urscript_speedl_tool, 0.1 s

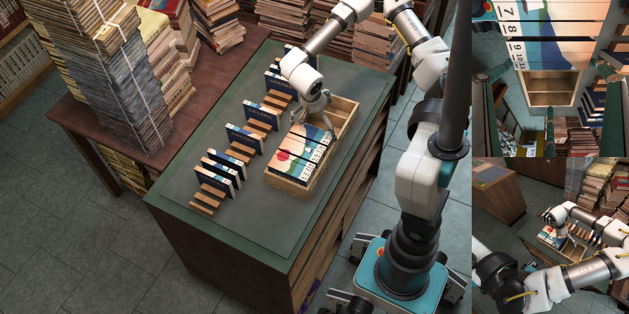R 102 1273 1020, 15 95 26, -48 -16 86, 159, tips 0 -89 199, 79 46 199, -67 39 203. Base. Camera 1397, -12 81 57, 99 15 0

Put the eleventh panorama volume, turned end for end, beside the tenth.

speedl(in_tool([0.001, 0.015, -0.071, 0.00, 0.00, 0.00]), a=5)
rq_move(12)
set_thumb([0.000, -0.035, -0.005])
set_index([0.035, 0.022, -0.011])
set_middle([-0.049, 0.030, -0.010])
set_base([0.000, 0.000, 0.00])
